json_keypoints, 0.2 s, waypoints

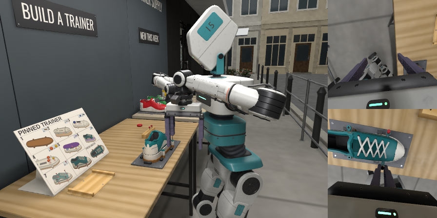R 292 -103 99, 0 0 -100, -48 -88 0, 11. L 338 299 192, 0 1 -100, 87 -48 -1, 115. Base. Camera 569 1075 526, -19 -96 -23, -98 20 -3
{"right": {"points": [292.0, -102.2, 219.4, 299.9, -88.8, 99.4, 284.7, -116.3, 99.5]}, "left": {"points": [338.6, 298.1, 312.1, 397.2, 266.4, 191.7, 279.4, 331.7, 192.5]}, "base": [0.0, 0.0, 0.000]}

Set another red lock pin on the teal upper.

{"right": {"points": [292.1, -102.2, 210.4, 297.1, -93.8, 90.4, 287.5, -111.3, 90.5]}}
